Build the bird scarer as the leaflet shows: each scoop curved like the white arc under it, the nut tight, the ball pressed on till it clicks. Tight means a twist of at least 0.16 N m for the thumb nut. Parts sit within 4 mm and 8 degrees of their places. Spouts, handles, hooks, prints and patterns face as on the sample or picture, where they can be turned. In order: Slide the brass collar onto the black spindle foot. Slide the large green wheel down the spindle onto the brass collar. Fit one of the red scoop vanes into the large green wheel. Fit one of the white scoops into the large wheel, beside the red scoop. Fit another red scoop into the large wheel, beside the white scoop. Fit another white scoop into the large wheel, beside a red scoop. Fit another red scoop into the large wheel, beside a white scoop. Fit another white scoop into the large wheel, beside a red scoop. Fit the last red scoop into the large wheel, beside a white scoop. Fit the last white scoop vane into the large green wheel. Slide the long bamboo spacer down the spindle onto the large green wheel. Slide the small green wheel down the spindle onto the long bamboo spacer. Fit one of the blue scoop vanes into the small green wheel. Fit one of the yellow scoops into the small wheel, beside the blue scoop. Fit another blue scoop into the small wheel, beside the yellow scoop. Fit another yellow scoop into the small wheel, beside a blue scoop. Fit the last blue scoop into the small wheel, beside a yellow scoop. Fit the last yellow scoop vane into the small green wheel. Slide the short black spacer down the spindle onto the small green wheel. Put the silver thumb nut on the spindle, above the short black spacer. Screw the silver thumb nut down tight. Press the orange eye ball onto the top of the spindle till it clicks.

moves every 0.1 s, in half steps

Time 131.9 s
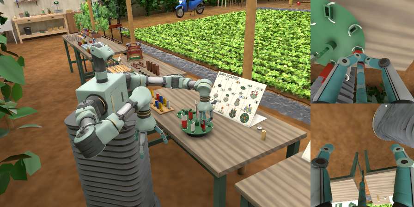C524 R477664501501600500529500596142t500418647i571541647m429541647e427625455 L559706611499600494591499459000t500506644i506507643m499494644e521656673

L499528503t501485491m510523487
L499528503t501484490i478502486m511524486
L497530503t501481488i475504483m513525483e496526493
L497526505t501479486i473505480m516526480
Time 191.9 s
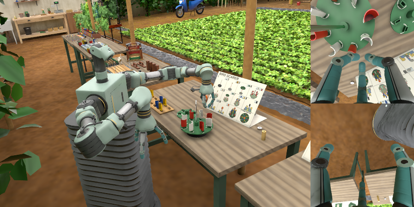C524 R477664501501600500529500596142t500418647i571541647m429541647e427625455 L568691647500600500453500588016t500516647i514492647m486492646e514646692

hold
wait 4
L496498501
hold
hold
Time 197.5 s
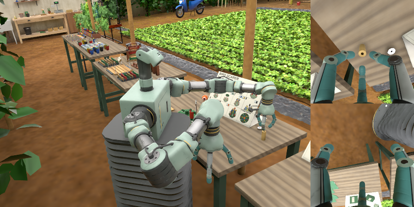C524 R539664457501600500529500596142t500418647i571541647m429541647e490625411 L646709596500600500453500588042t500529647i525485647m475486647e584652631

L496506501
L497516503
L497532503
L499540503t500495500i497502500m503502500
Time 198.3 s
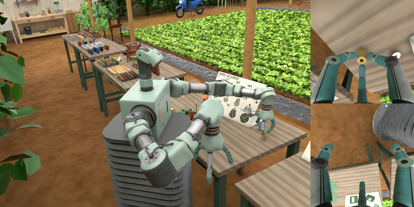C524 R539664457501600500529500596142t500418647i571541647m429541647e490625411 L646718596500600500453500588030t500521647i521488647m480488647e583657630

Lt500495500i496502500m504503500
Lt500495500i496502500m504503500
Lt500495500i496502500m504502500
Lt500495500i496503500m504502500
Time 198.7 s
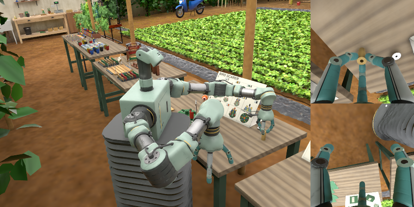C524 R539664457501600500529500596142t500418647i571541647m429541647e490625411 L645718596500600500453500588021t500516647i517490647m483490647e583657630

Lt500497498i496502498m504502498
Lt500491495i488507493m512507493
L498498501t500486492i481511489m519511489
L498496501t500484492i480512488m520512488
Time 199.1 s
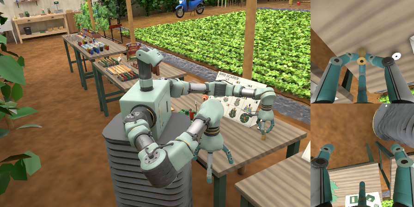C524 R539664457501600500529500596142t500418647i571541647m429541647e490625411 L645718596500600500453500588018t500515646i515491646m485491646e583657630

L497486499
L497474499
L496448499
L494428502
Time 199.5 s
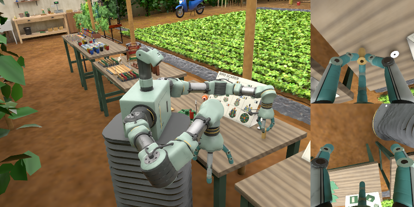C524 R539664457501600500529500596142t500418647i571541647m429541647e490625411 L645714596500600500453500588018t500515646i515491646m485491646e583656630

L487416500
L479418499
L469428495
L461436496
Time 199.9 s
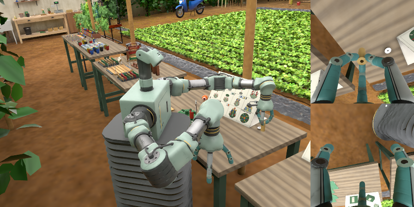C524 R539664457501600500529500596142t500418647i571541647m429541647e490625411 L642700595500600500453500588018t500515646i515491646m485491646e583648634

L456430495
L452416495
L452394495
L451384493
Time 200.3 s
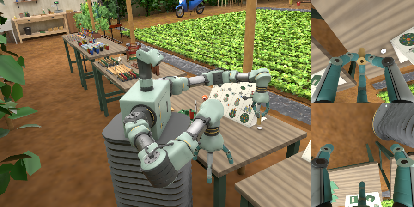C524 R539664457501600500529500596142t500418647i571541647m429541647e490625411 L635686594500600500453500588018t500515646i515491646m485491646e582642639

L456388493
L460402494e496434506
L472426497
L480450498
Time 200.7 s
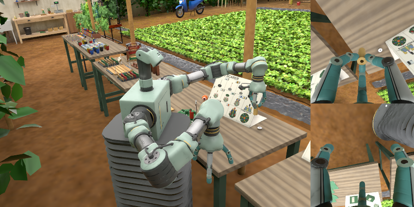C524 R539664457501600500529500596142t500418647i571541647m429541647e490626411 L629671593500600500453500588018t500515646i515491646m485491646e581631642

L489472499
hold
hold
hold
Li482511489m518512489
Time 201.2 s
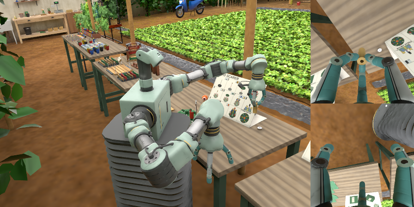C524 R539664457501600500529500596142t500418647i571541647m429541647e490626411 L628669593500600500453500588018t500515646i515491646m485491646e580629642

B494502500
B484505499
B471510499
B460514498
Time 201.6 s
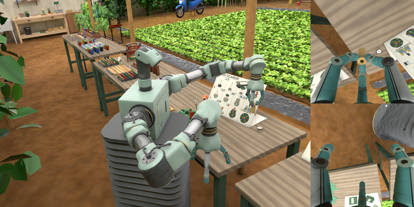C524 R535665459500600500529500596142t500418647i571541647m429541647e484625415 L624669595499600500453499588018t500515646i515491646m485492646e576628646

B450517498
B443519498
B438521498
B434523498
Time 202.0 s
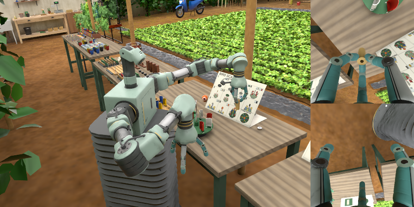C524 R514664474501600500530500595142t500418647i571541647m429541647e465625428 L604668609500600500453500588018t500515646i515491646m485492646e557628659

B433523497
B435522498
B439521498
B445519498
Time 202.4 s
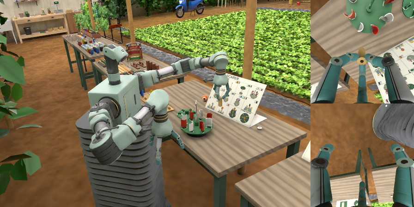C524 R491664490501600499531500595142t500418647i571541647m429541647e442625445 L582668625500600500454500589018t500515646i515491646m485492646e536629674

B453516498
B463512499
B474509499
B486505499
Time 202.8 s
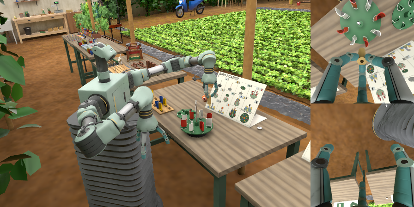C524 R478664500501600499531500595142t500418647i571541647m429541647e428626455 L569668635500600500454500589018t500515646i515491646m485492646e523629683

hold
hold
hold
hold
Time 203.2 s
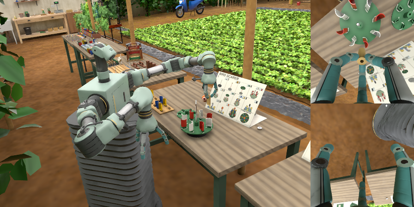C524 R478665500500600500531500595142t500418647i571541647m429541647e427626456 L569669634500600500455500589018t500515646i515491646m485492646e522629684

hold
hold
Li483512489
hold
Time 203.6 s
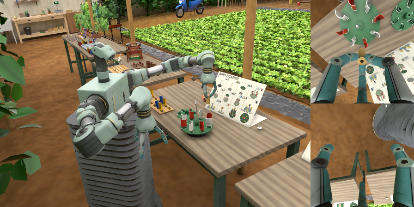C524 R477664501501600499531500595142t500418647i571541647m429541647e427625456 L568668635500600500454500589018t500515646i515491646m485492646e522629685

hold
L498498501
hold
hold
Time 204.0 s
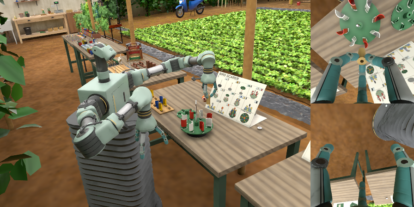C524 R477664500501600500531500595142t500418647i571541647m429541647e427626456 L568669635500600500455500589018t500515646i515492646m485492646e522629684

L490488501
L483478499
L467458496
R498498501 L450440495
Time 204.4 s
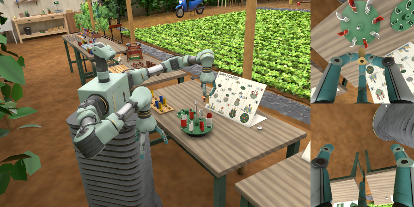C524 R477664500501600500531500595142t500418647i571541647m429541647e427626456 L566666635500600500454500589018t500515646i515492646m485492646e521627685

L432422493e482444516
L422414494e480442517
L425424495
L436444496
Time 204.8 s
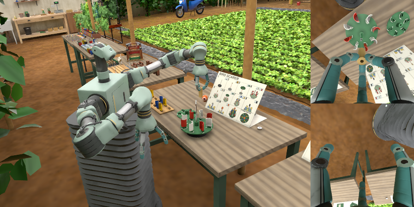C524 R477664500501600500531500595142t500418647i571541647m429541647e427626456 L555653633501600500455500589018t500515646i515492646m485492646e518618689

L455472498e490478508
L472492499e494488506
L487502500
hold
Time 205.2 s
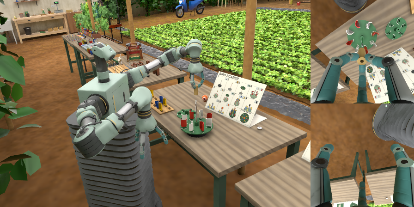C524 R477664500501600500531500595142t500418647i571541647m429541647e427625456 L549650633500600500454500589018t500515646i515492646m485492646e516616690

hold
hold
hold
Li482511489m518513488
hold
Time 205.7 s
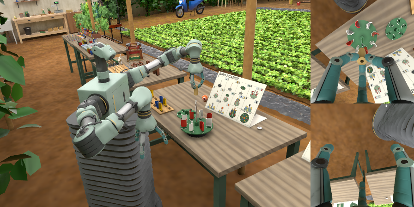C524 R477664500501600500531500595142t500418647i571541647m429541647e427625456 L549650633500600500454500589018t500515646i515491646m485492646e516616690

hold
L497508503
L497518503
L497536503502500499500
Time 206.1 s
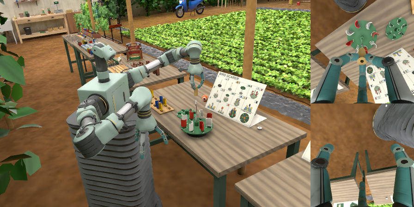C524 R477664500501600500531500595142t500418647i571541647m429541647e427625456 L549652633500600500455500589018t500515646i515491646m485492646e516617691

L497544503
L496542501
L498534501
L498528501
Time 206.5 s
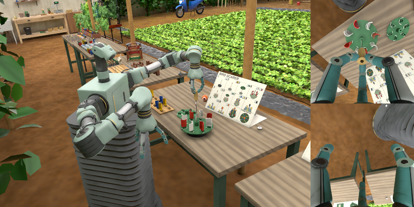C524 R477664500501600500531500595142t500418647i571541647m429541647e427625456 L549659633500600501455499589018t500515646i515491646m485492646e517621692

L498526501
L496530501
L498536501
L498540501
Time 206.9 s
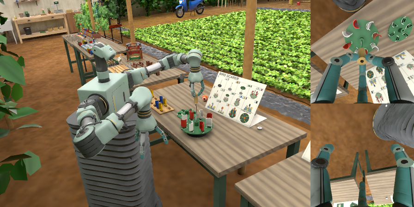C524 R477664500501600500531500595142t500418647i571541647m429541647e427625456 L549665633500600501455499589018t500515646i515491646m485492646e517625693

L498542501
L498548501
L498558501
L497568503t500484492i483512490m518512489
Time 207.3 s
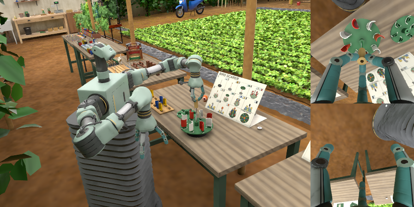C524 R477664500501600500531500595142t500418647i571541647m429541647e427625456 L549674633500600501454499589018t500515646i515491646m485492646e517630693

L497576503
L498578501
L498578501
L498572501
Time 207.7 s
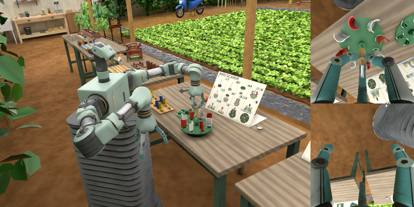C524 R477664500501600500531500595142t500418647i571541647m429541647e427625456 L549688633500600501455499589018t500515646i515492646m485492646e517638694

L498564501
L498548501
L498532501
L498516501
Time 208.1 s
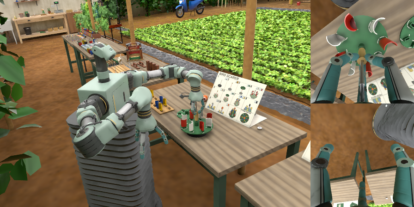C524 R477664500501600500531500595142t500418647i571541647m429541647e427625456 L549696633500600501455499589018t500515646i515492646m485492646e516644695

hold
hold
hold
Lt500488494i487509493m514509492
Lt500496498i495503498m505503498
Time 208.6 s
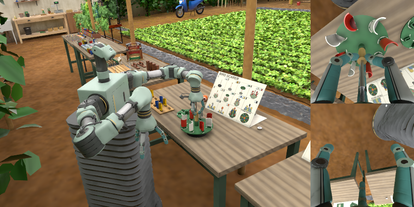C524 R477664500501600500531500595142t500418647i571541647m429541647e427625456 L549697633500600501454499589018t500516646i515491646m485492646e516644695

Lt500501500i501500500m499500500
Lt500502500i502499500m498499500
Lt500503500i503498500m497499500
Lt500504500i503498500m497498500
Lt500507500i505497500m495497500
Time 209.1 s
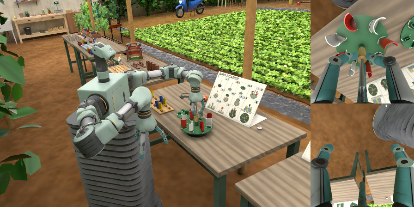C524 R477664500501600500531500595142t500418647i571541647m429541647e427625456 L549697633500600501454499589025t500519647i518490646m482491646e516644695

Li503498500m497497500
hold
Lt500501500
hold
L498488501
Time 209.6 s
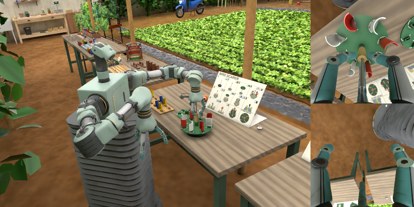C524 R477664500501600500531500595142t500418647i571541647m429541647e427625456 L549697633500600501454499589034t500525647i521488646m479488646e516644695

L498472501t500504500i504498500m496498500
L496444501t500506500i505497500m495497500
L497416503i505497500m495497500
L496388508
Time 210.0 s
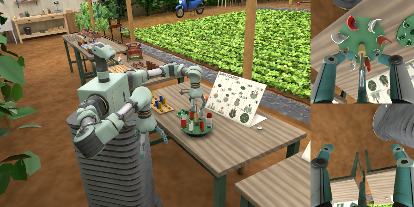C524 R477664500501600500531500595142t500418647i571541647m429541647e427625456 L549687633500600501455499589044t500531647i526485646m474485646e516640695

L495372516
L493370530500504500500
L491380543500508500500
L489406556500512500500
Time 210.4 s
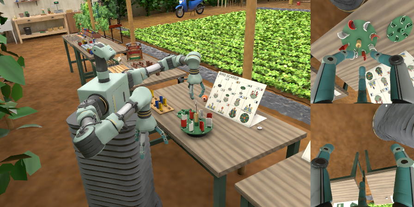C524 R477664500501600500531500595142t500418647i571541647m429541647e427625456 L548666638501600501457500590046t500531647i527485646m473485646e515628697

L489434569500514500500
L488470584500516500500
L486500597500518500500
L484534606501520502500
